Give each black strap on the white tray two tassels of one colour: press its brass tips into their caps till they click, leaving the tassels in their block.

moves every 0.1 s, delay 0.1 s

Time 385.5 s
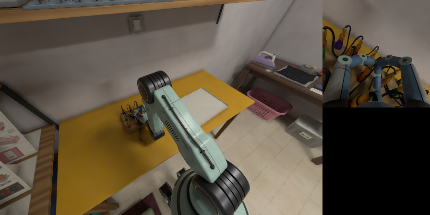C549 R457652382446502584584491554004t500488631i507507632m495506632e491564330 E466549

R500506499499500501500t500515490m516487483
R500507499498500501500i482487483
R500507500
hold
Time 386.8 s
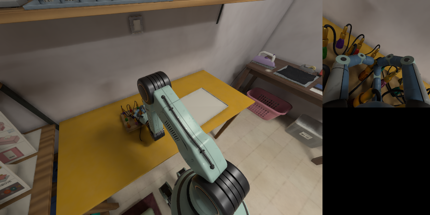C549 R458653382446503584584493554017t500482632i514508631m487509631e491565330 E466549

Rt500497500i505503501m494502501
hold
Rt500501500i499500500m501500500
R501493499
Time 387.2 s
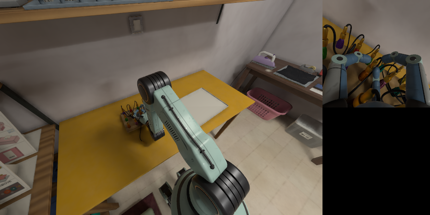C549 R458653382446503584584493554027t500479632i519511632m481511632e491565330 E466549

R502481496
R504466493
R506454491499500500500
R506451487494499497500
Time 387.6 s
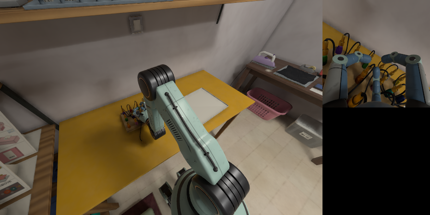C549 R459639379446504584584493554027t500479633i518511632m482511632e496550323 E466549

R505459481486498492500
R504469476481497488500
R502481476480496486500
R502488475479495485500
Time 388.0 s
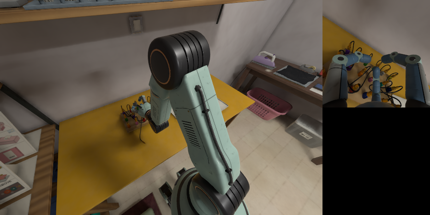C549 R461627370445532577580494559026t500479633i518511632m482511632e510523301 E466549

R504492471479494485500
R506495465479494483500
R507498462479494481500
R507503462479494480500
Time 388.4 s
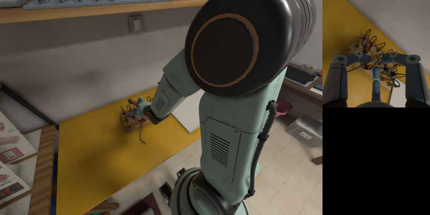C549 R463625357450562561575495566026t500479633i518511632m482511632e521513286 E466549

R504509462478492479500
R502518464477492478500
R502529467478493476500
R501540472479494476500
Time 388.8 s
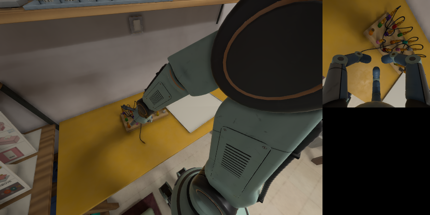C549 R466633338473592528564496577026t500479633i518511632m482511632e524511280 E466549

R499547479481495478500
R499551486483496482500
R500553490486497485500
R500550494489498488500
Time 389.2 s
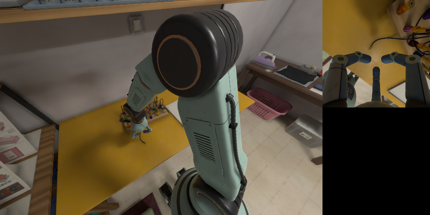C549 R466655330500600502558498581026t500479633i518511632m482511632e506522295 E466549

R500544496492499491500
R500536498496499495500
R500527499
R500517499500500500500
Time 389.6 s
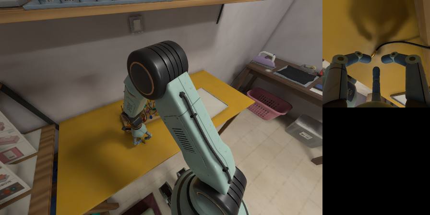C549 R467670328509599494557499582026t500479633i518511632m482511632e496532304 E466549

R500507500
hold
hold
hold
R501505498499501500500t500501499i498499499m501499499
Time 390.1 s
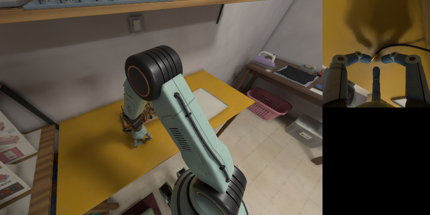C549 R467673328509599494557499582026t500479633i518511632m482511632e494535306 E466549

R501509497t500506496i492495495m508495495
R501511498t500502499i498499499m502499499
R500510499t500506497i492495495m508495495
R500508500t500501502i501500503m500500503
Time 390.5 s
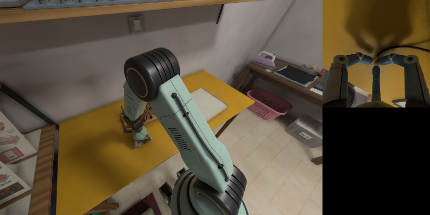C549 R467677327509599493558500582017t500482631i514508630m486508630e492538307 E466549

R500505500t500502499i496498499m504498499
Rt500499503i503502504m497502504
Ri502501502m498501502
R500500500t500499502
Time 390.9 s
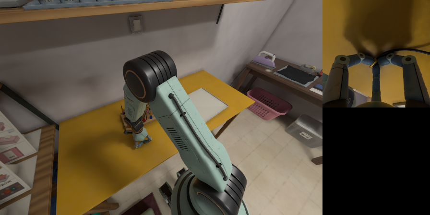C549 R467679327509599493558500582013t500484631i511507630m488507630e491539308 E466549

hold
Rt500506500i497498501m504498501
R500501501m504498500
Ri497498501m504498500
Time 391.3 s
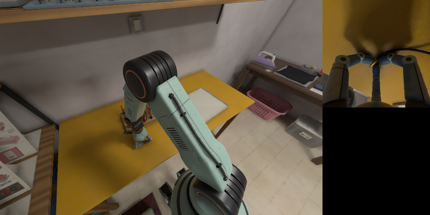C549 R467679328509599493558500582012t500486633i512507632m487507633e491539308 E466549

R501502500t500501499i500499500m501499499
Rt500504497i495497497m505496496
hold
R500502499
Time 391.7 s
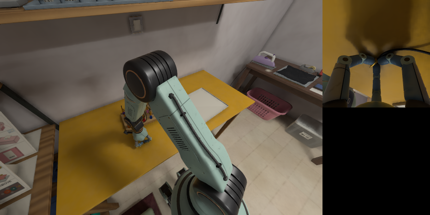C549 R467679328509599494558500582009t500487633i510506632m490507632e491539308 E466549

R500502499m504496497
Rt500505497i496496497
R501503500i495496497m505495496
hold
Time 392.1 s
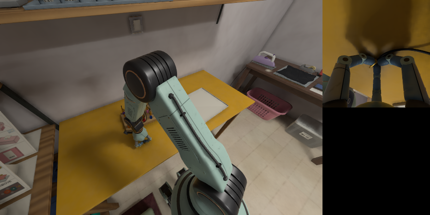C549 R467679328509599494558500582007t500488632i509507631m492507632e491539308 E466549

Rt500506497i494495496m505495495
hold
Rt500507496i493494495m506494494
hold
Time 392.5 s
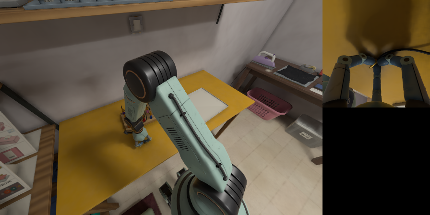C549 R467679328509599494558500582007t500488632i509507631m492507631e491539308 E466549

Rt500508495i492494494m507493493
hold
Rt500509495i490493493m508492493
hold
R500498500t500510494i489492492m508492492
R500488500m509491491
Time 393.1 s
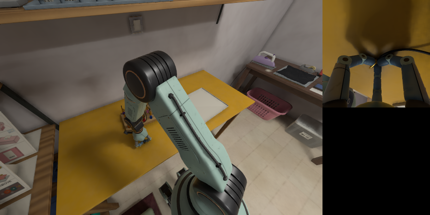C549 R467679328509599494558500582005t500488631i509507631m494507631e491539308 E466549

R500477500500498500500t500511493i488491490m509491490
R501466499502487500500t500510495i490493492m508492492
R500459499503475500500
R499459499504467499500t500510494i489492491m508491491
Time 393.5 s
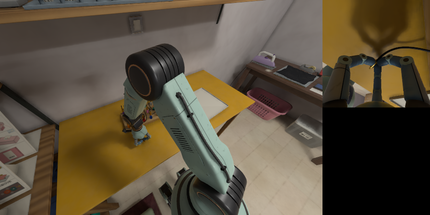C549 R467670328509599496551499586005t500488631i508507631m494507631e495532303 E466549

R500464499505464497500t500511493i487491489m510490489
R500468499505464495500t500513492i486490488m512489488
R499470500504464494500i485489487m513488487
R500472499504463493500
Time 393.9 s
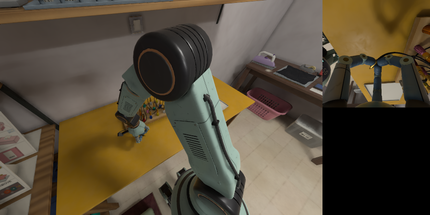C549 R467651328512599510493490599005t500489632i508507632m495508631e505521291 E466549

R500473499505464492500t500513491
R500475499505465490500
R499476499505465489500
R499477500506465488500
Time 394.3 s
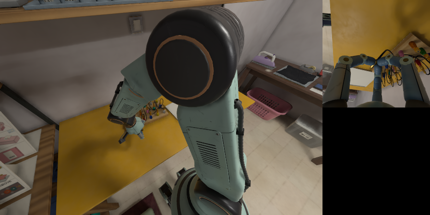C549 R467641328515596523447488584005t500489632i508507632m495508632e509517285 E466549

R499478500506466488500
R498478500506466487500
R498478501506466485500
R498479502507467484500
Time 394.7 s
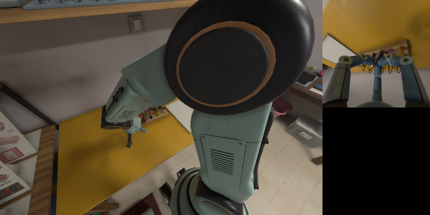C549 R466631328515590540410496543005t500489632i509507632m495508632e515514279 E466549

R497479503508468483500
R495479503508469482500
R494481504508470481500
R494481505509470480500
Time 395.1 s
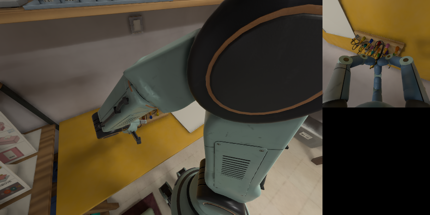C549 R465620330513580559403523490005t500489632i509507632m495508632e519512275 E466549

R493481506510471479500
R492482507511472477500
R491483508512473476500
R490484509512475475500
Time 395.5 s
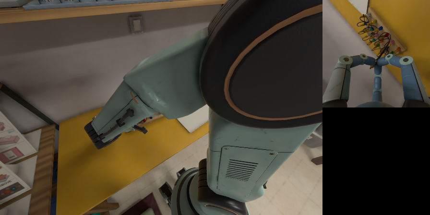C549 R462612333508568573424552461005t500489632i509507632m495508632e519511274 E466549

R489485510512476475500
R487485512513477473500
R486487513514479472500
R485489513515481472500
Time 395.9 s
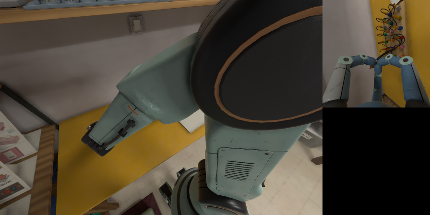C549 R456604338502549587474584453004t500489632i508507632m496508631e515512275 E466549

R484490514515482471500
R483494516515484469500
R483500517515485469500
R484508516514486468500
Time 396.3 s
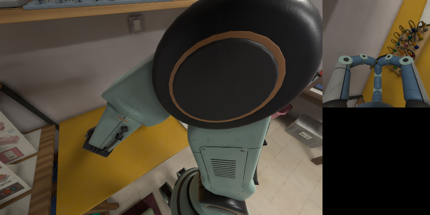C549 R449600345496530595527592472004t500489632i508507632m496508631e506516277 E466549

R486515514513488467500
R489520511512489467500
R491524508511488467500
R494528507511488467500
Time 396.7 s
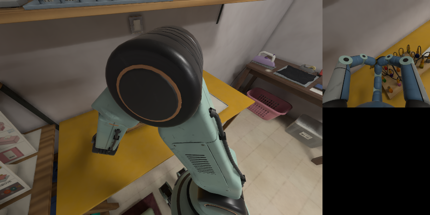C549 R443605351490517598567574494004t500489632i508507632m496508631e496522281 E466549

R495530506511489467500
R496534505510489466500
R497538504510489466500
R498541502509489469500
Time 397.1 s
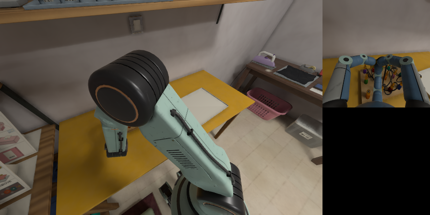C549 R441618353480509598594530517004t500489632i508507632m496508631e484532287 E466549

R499542502507491474500
R500536501503495485500
R500528500t500512492i486490488m510489488
R500514500500499500500t500510494i489492491m507491491
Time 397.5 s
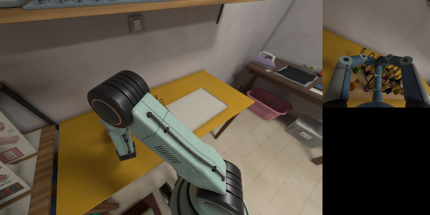C549 R440637354471509595595490530004t500489632i508507632m496508631e473547295 E466549

hold
hold
hold
hold
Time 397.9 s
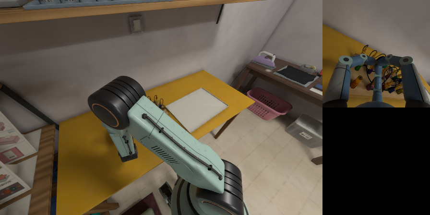C549 R440639354470508595595491531004t500489632i508507632m496508631e472548295 E466549

hold
hold
hold
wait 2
R499506498501501501500
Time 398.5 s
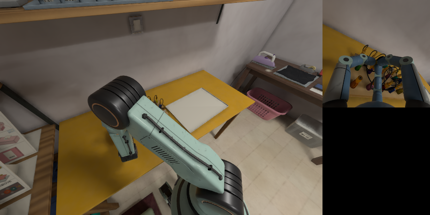C549 R440639354470509595595491531004t500489632i508507632m496508631e472548295 E466549

R499513497503501503500
R499518498
R499519499
R500516500
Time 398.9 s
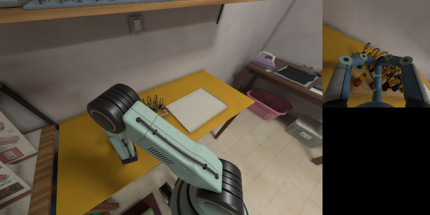C549 R439646353471505595595493530004t500489632i508507632m496508631e467557296 E466549

R501511500
R500505500
hold
hold
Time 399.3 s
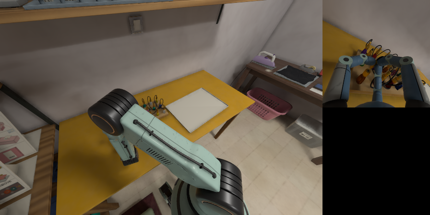C549 R439649353471505595595493530004t500489632i508507632m496508631e466560297 E466549

hold
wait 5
R501504500500500501500
R501507500
R500507501
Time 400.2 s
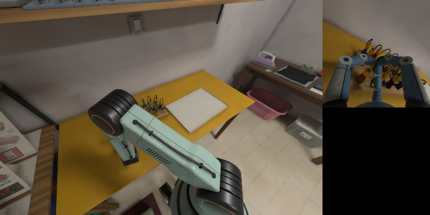C549 R440651353471505595595493530004t500489632i508507632m496508631e465561297 E466549

R500506502
R500505501500500501500
R500504500500500502500
R500503500t500511493i488491489m509489490
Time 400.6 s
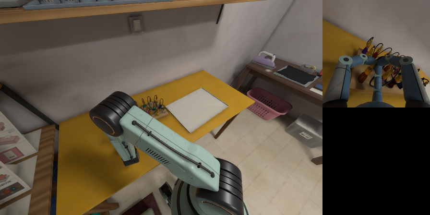C549 R439652354471504595595495530004t500489632i508507632m496508631e464563298 E466549

Rt500512492i486490487m510489488
R500502500t500514491i484489486m511488487
hold
R500502500t500514490i483488484m512487485
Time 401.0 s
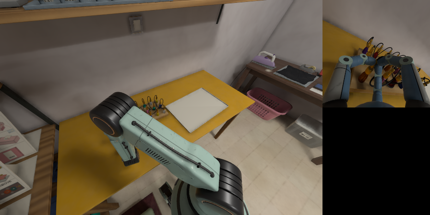C549 R439653354471504595595495530004t500490632i508507632m496508631e464564298 E466549

R500504500499500501500t500515490m513486485
R500506499498500502500i482488483m513486484
R500507499m513486484
R500507500499500501500
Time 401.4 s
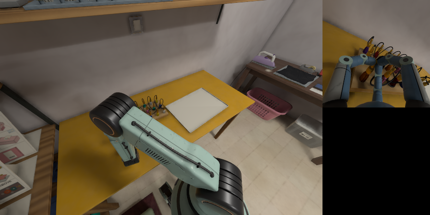C549 R439653354470505595595498530004t500490632i509507632m497508631e464564298 E466549

hold
R500503500
hold
hold
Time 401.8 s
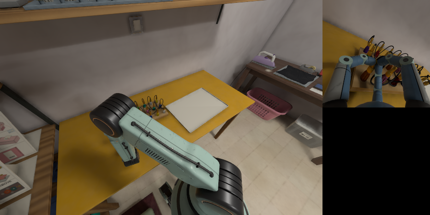C549 R439654354470505595595499530004t500490632i509507632m497508631e464565298 E466549

R500501500t500513491i484489485m512489486
R500499500t500504496i493495493m502495494
R500499500t500493500i505501499m491502499
R500499500t500490501i510504501m487505501
R500499500t500489502i511504502m485505502
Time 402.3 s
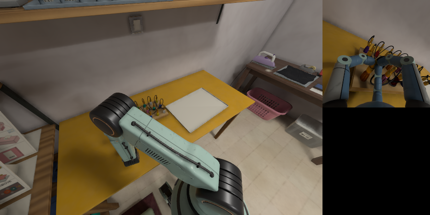C549 R439654354470505595595498530009t500486631i510507631m493509630e464564298 E466549

Rt500494501m489502502
Rt500498500i503501500m495499501
Rt500501500m499498501
Ri499500500
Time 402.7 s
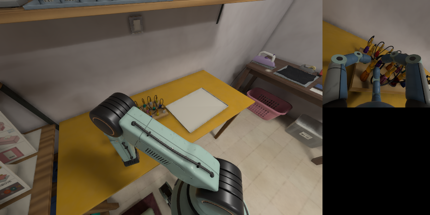C549 R439654354470505595595498530028t500478633i519510632m481511632e464564298 E466549

hold
Rm501500500
hold
R501492498
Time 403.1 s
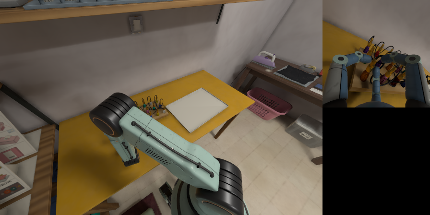C549 R439654354470505595595498530026t500479633i518511633m481511633e464564298 E466549

R502481495
R503467492
R503456491
R511455494498508505500
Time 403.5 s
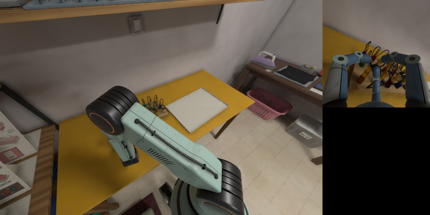C549 R440643351470506595595498530026t500479633i518511633m482511633e467556296 E466549

R524462500494521513500
R530473505491528519500
R530483507491531521500
R527490507491531522500
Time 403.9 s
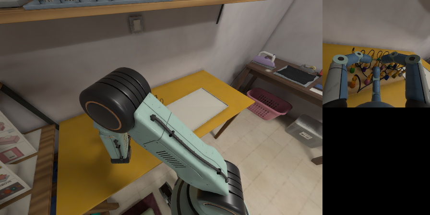C549 R451628352498512599598520499026t500479633i518511633m482511633e477539288 E466549

R522493506491530524500
R520494506491530525500
R518494506492529524500
R517494506493529524500
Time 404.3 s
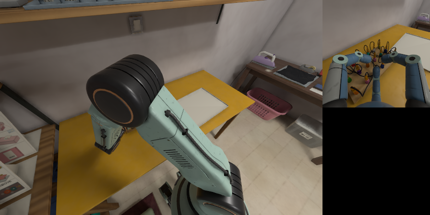C549 R462626354533531589574549455026t500479633i518511633m482511633e484533287 E466549

R517495506493529525500
R516496506493528525500
R515495506494528525500
R515495506495529524500
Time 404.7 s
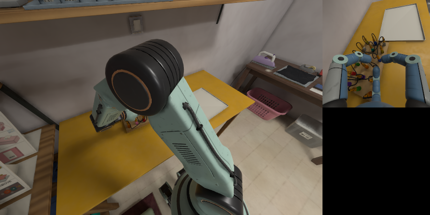C549 R470624356551555566526563427026t500479633i518511633m482511633e492527290 E466549

R516496506495529524500
R516496506495529524500
R516496506495529523500
R516496506496530523500
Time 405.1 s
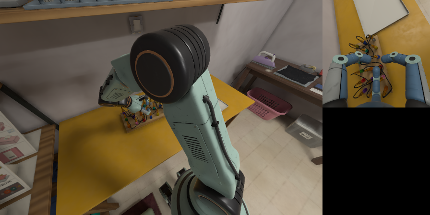C549 R478623358548581535462554425026t500479633i518511633m482511633e504522293 E466549

R516497506496531522500
R516497505496532522500
R517497505497531521500
R517497505497532520500
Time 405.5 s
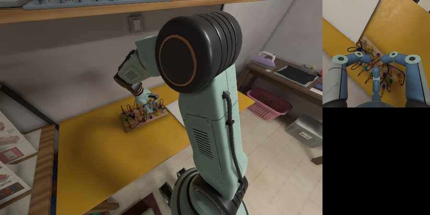C549 R483622359532594514422534448026t500479633i518511633m482511633e511519294 E466549

R517497504497532519500
R517498504497533519500
R517498504497533519500
R517498504497533518500
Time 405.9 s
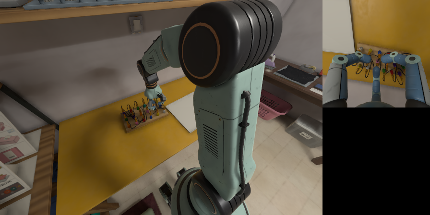C549 R491621361502600500400502499026t500479633i518511633m482511633e522516293 E466549

R517498504497533517500
R517498504497534516500
R517498504498535516500
R516499503497534515500
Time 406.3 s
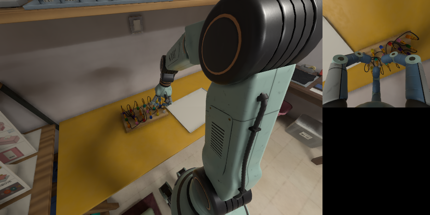C549 R498620363477597502415479549026t500479633i518511633m482511633e529514290 E466549

R517499503497534515500
R517499503497534515500
R517498503497535515500
R517498503497535514500
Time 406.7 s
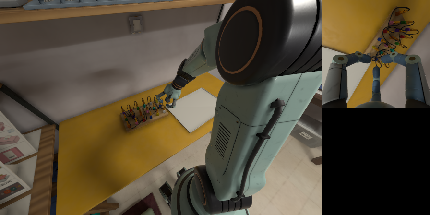C549 R505619365458590515459467585026t500479633i518511633m482511633e532512285 E466549

R518499503497535514500
R519499503497535514500
R519499504497535514500
R520498504497535514500
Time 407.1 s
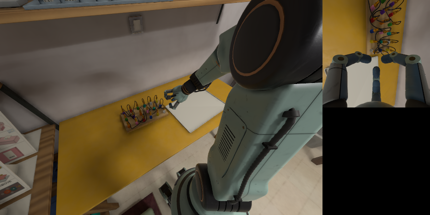C549 R512619366453582532508468594026t500479633i518511633m482511633e534510282 E466549

R521498505497535513500
R522498505498535513500
R524498505498535514500
R526498507498535514500
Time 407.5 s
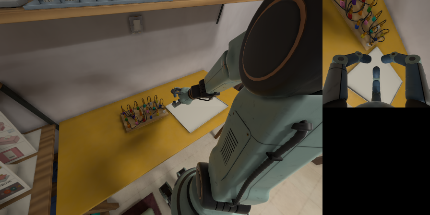C549 R522618369459574553561479576026t500479633i518511633m482511633e534509277 E466549

R529498509498535514500
R529498508499530512500
R525498506499523508500
R517498504500515504500
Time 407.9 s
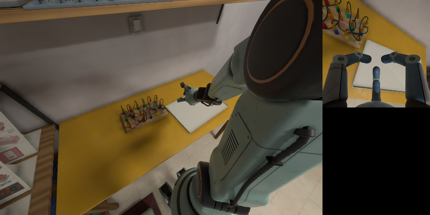C549 R535617373474569567592497539026t500479633i518511633m482511633e534509275 E466549

hold
R501499500500501500500
hold
hold
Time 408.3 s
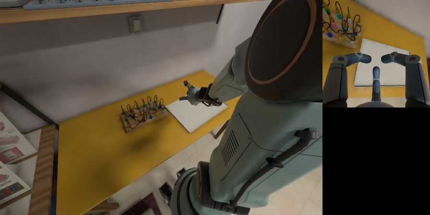C549 R538616373478569569595499531026t500479633i518511633m482511633e534509274 E466549

hold
hold
hold
hold
